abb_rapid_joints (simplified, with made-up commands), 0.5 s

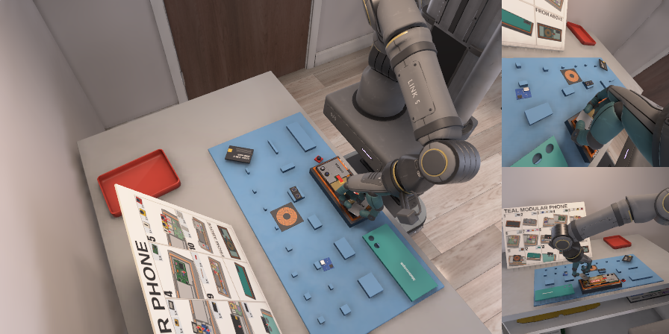R joints -15 32 53 92 -52 90 148, 376 288 868, 10 14 -98, 39 -91 -9, 10, tips 15 23 91, 15 54 92, 6 37 55. Torso joints 409. Base. Camera 684 509 1490, -23 -54 -81, -89 45 -4
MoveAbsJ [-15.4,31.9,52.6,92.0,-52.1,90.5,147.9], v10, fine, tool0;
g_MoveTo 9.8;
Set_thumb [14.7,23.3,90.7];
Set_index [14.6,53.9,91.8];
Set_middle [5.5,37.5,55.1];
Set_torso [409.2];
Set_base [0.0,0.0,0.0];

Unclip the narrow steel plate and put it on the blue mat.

MoveAbsJ [-14.5,31.5,54.3,90.4,-52.1,92.6,146.7], v30, fine, tool0;
g_MoveTo 0.0;
Set_thumb [15.2,27.1,89.3];
Set_index [14.6,50.5,90.6];
Set_middle [5.5,37.5,55.0];
Set_base [0.1,-0.1,0.0];
